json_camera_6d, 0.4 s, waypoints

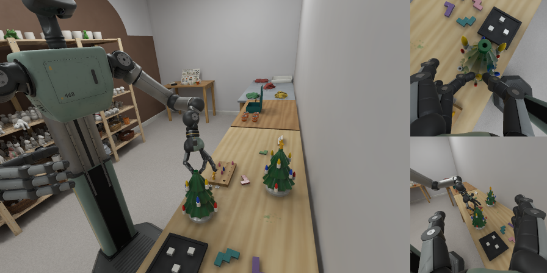R -320 55 413, 73 -25 64, 69 28 -67, 126, tips 0 -75 145, 23 74 147, 0 74 147, -23 74 147. L -36 149 843, 12 98 -13, -99 11 -5, 12, tips 0 16 144, 23 -78 145, 0 -14 147, -23 -79 144. Base. Camera 688, -9 -90 -42
{"right": {"position": [-0.320, 0.055, 0.413], "rotation": [0.014, -0.927, -0.374, 0.687, 0.281, -0.670], "gripper": 0.126, "thumb": [0.000, -0.075, 0.145], "index": [0.023, 0.074, 0.147], "middle": [0.000, 0.074, 0.147], "ring": [-0.023, 0.074, 0.147]}, "left": {"position": [-0.036, 0.149, 0.843], "rotation": [0.039, -0.138, -0.990, -0.992, 0.113, -0.054], "gripper": 0.012, "thumb": [0.000, 0.016, 0.144], "index": [0.023, -0.078, 0.145], "middle": [0.000, -0.014, 0.147], "ring": [-0.023, -0.079, 0.144]}, "base": [0.000, 0.000, 0.000]}

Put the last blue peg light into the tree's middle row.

{"right": {"position": [-0.320, 0.055, 0.413], "rotation": [0.015, -0.928, -0.373, 0.687, 0.281, -0.670], "gripper": 0.126, "thumb": [0.000, -0.075, 0.145], "index": [0.023, 0.074, 0.147], "middle": [0.000, 0.074, 0.147], "ring": [-0.023, 0.074, 0.147]}, "left": {"position": [-0.037, 0.147, 0.844], "rotation": [0.039, -0.138, -0.990, -0.992, 0.113, -0.055], "gripper": 0.020, "thumb": [0.000, 0.020, 0.145], "index": [0.023, -0.095, 0.135], "middle": [0.000, -0.018, 0.147], "ring": [-0.023, -0.095, 0.135]}, "base": [0.000, 0.000, 0.000]}
